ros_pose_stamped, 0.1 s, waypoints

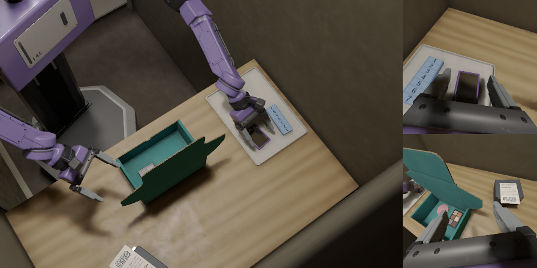R 513 -198 239, 75 25 -61, 31 -95 0, 94. L 734 256 47, 75 -11 -65, -15 -99 0, 77. Base. Camera 889 -327 1527, -19 29 -94, 78 63 4
right_pose: {position: {x: 0.5133, y: -0.1982, z: 0.2391}, orientation: {x: -0.887, y: -0.142, z: -0.433, w: 0.071}}
right_gripper: {position: 0.0940}
left_pose: {position: {x: 0.7344, y: 0.2563, z: 0.0467}, orientation: {x: 0.905, y: -0.069, z: 0.418, w: 0.030}}
left_gripper: {position: 0.0774}
base: {forward: 0.0000, left: 0.0000, turn_left: 0.000}

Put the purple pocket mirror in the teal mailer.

right_pose: {position: {x: 0.5140, y: -0.1972, z: 0.2390}, orientation: {x: -0.889, y: -0.143, z: -0.430, w: 0.068}}
left_pose: {position: {x: 0.7485, y: 0.2548, z: 0.0227}, orientation: {x: 0.905, y: -0.068, z: 0.419, w: 0.029}}
left_gripper: {position: 0.0744}
base: {forward: -0.0001, left: 0.0000, turn_left: 0.001}
